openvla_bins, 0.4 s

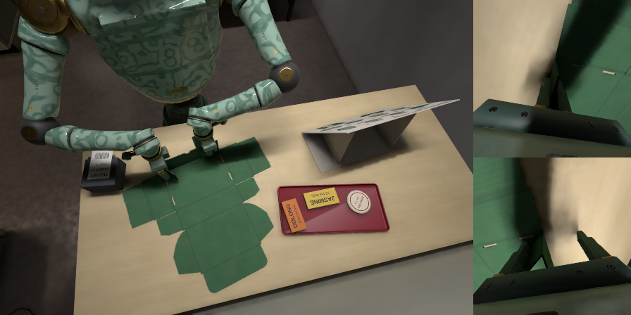R -289 32 869, -3 38 92, -42 -84 34, 94. L -112 -25 898, 2 47 88, 43 79 -44, 10. Base. Camera 853, 2 -38 -92

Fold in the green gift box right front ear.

148 130 128 110 134 124 37 128 128 128 128 128 128 19 128 128 128
